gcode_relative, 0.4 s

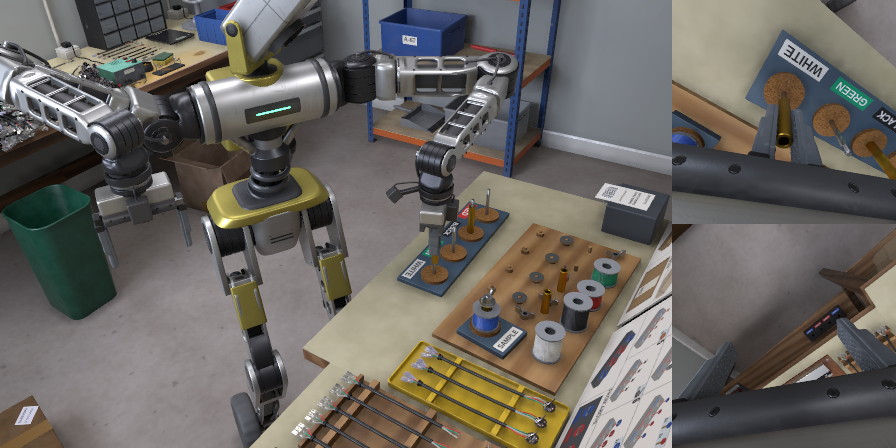R 352 -305 291, 0 0 -100, 0 100 0, 110. L 345 246 94, 0 1 -100, -77 64 0, 14. Base. Camera 1229 -304 868, -77 29 -56, 39 92 -7

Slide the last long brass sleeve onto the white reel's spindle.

T2 G91 G1 X0.2 Y-0.1 Z-28.3 A0.0 B0.0 C0.0 S0.4
